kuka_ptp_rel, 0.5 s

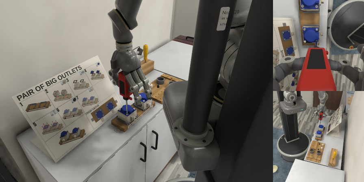R joints -91 20 -46 133 17 42 151, 314 314 218, -4 0 -100, -74 -67 3, 35, tips 0 -34 156, 30 95 177, 0 24 157, -30 95 176. Torso joints 780. Base. Camera -335 336 674, 81 -8 -58, -10 -99 -1

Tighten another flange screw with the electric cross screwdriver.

PTP_REL {A1 -0.37, A2 -1.20, A3 -0.39, A4 0.11, A5 -0.84, A6 0.57, A7 0.17}
GRIP(20.9)
